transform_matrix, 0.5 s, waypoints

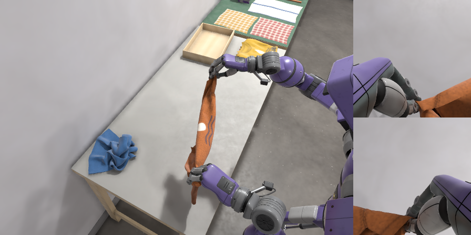R 584 -227 422, 66 24 -71, 66 24 71, 0, tips 14 41 124, 22 51 126, 5 51 125, -12 47 122. L 485 202 421, 69 -12 -71, -70 12 -70, 0, tips 14 -44 124, 23 -54 127, 5 -44 123, -13 -47 122. Base. Camera 398 517 1091, 27 -57 -78, -91 -42 0
right matrix: -0.345 0.664 0.664 0.584 0.939 0.244 0.244 -0.227 0.000 0.707 -0.707 0.422; gripper: 0.000; thumb: 0.014 0.041 0.124; index: 0.022 0.051 0.126; middle: 0.005 0.051 0.125; ring: -0.012 0.047 0.122
left matrix: -0.171 -0.700 0.693 0.485 -0.985 0.121 -0.121 0.202 0.000 -0.704 -0.710 0.421; gripper: 0.000; thumb: 0.014 -0.044 0.124; index: 0.023 -0.054 0.127; middle: 0.005 -0.044 0.123; ring: -0.013 -0.047 0.122
base: 0.000 0.000 0.000

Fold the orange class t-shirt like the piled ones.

right matrix: -0.345 0.663 0.665 0.583 0.939 0.243 0.244 -0.228 0.000 0.708 -0.706 0.422; thumb: 0.021 0.085 0.097; index: 0.018 0.023 0.110; middle: 0.005 0.037 0.118; ring: -0.012 0.048 0.122
left matrix: -0.171 -0.699 0.694 0.485 -0.985 0.122 -0.120 0.201 0.000 -0.704 -0.710 0.421; thumb: 0.021 -0.085 0.097; index: 0.018 -0.021 0.110; middle: 0.005 -0.036 0.118; ring: -0.013 -0.048 0.122
base: -0.009 -0.035 0.028
